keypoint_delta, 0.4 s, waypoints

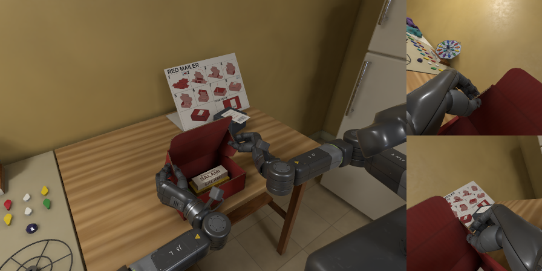R 90 488 662, -77 32 55, 50 -24 83, 0, tips 17 40 124, 20 56 126, 3 51 125, -13 47 121, -28 49 110. L -100 490 538, -12 0 99, 96 24 12, 0, tips 16 -41 124, 20 -57 126, 4 -55 125, -13 -50 121, -28 -50 109. Base. Camera 1496, -1 57 82, 100 2 0

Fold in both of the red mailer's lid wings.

R508545483492460509493457508t497513495i500487495m500497499r500500500l500500500 L508544493505462498506459497t499487495i500512496m500505498r501502499l500500500 B500500500
